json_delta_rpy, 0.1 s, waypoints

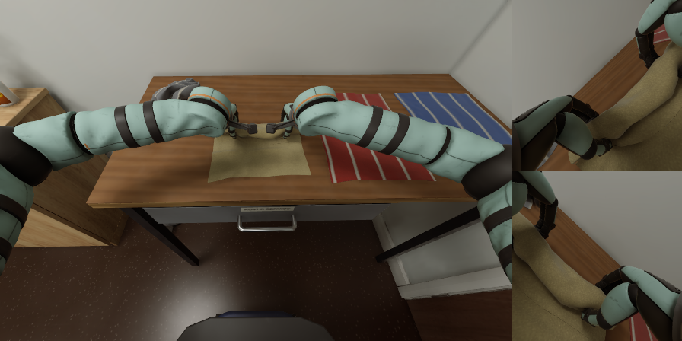R 634 -83 139, 17 9 -98, 99 0 17, 22, tips 13 22 105, 18 57 105, 4 57 105. L 633 58 140, 18 -9 -98, -98 0 -18, 22, tips 13 -22 104, 18 -57 105, 4 -57 105. Base. Head 0 39. Camera 212 0 525, 59 0 -81, 0 -100 0

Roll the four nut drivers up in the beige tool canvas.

{"right": {"position": {"x": -2.2, "y": 0.6, "z": 2.9}, "rotation": {"roll": 0.0, "pitch": -9.1, "yaw": 0.0}, "thumb": {"thumb_x": 0.1, "thumb_y": -0.3, "thumb_z": 0.1}, "index": {"index_x": 0.0, "index_y": -0.2, "index_z": 0.4}, "middle": {"middle_x": 0.0, "middle_y": -0.3, "middle_z": 0.4}}, "left": {"position": {"x": -1.9, "y": 0.0, "z": 2.3}, "rotation": {"roll": 0.0, "pitch": -8.8, "yaw": 0.0}, "thumb": {"thumb_x": 0.2, "thumb_y": -0.3, "thumb_z": 0.0}, "index": {"index_x": 0.0, "index_y": -0.2, "index_z": 0.0}, "middle": {"middle_x": 0.0, "middle_y": 0.7, "middle_z": -0.1}}, "base": {"forward": 0.4, "left": 0.0, "turn_left": 0.0}, "head": {"pan": -0.7, "tilt": -0.1}}
